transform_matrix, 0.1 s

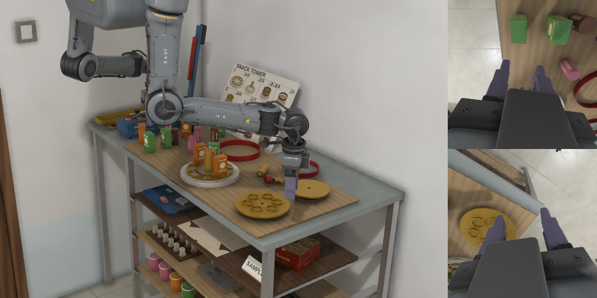R 332 -398 158, 0 0 -100, -74 -67 0, 57. L 301 354 151, 0 -1 -100, 99 -16 0, 40. Base. Camera -731 -1584 935, 53 76 -38, 82 -57 1
right matrix: 0.674 -0.738 0.001 0.332 -0.738 -0.674 0.000 -0.398 0.000 -0.001 -1.000 0.158; gripper: 0.057
left matrix: 0.163 0.987 -0.003 0.301 0.987 -0.163 -0.007 0.354 -0.008 -0.002 -1.000 0.151; gripper: 0.040
base: 0.000 0.000 0.000

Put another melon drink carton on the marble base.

right matrix: 0.674 -0.738 0.001 0.332 -0.738 -0.674 0.000 -0.398 0.001 -0.001 -1.000 0.158
left matrix: 0.024 1.000 0.003 0.295 1.000 -0.024 0.000 0.387 0.000 0.003 -1.000 0.148
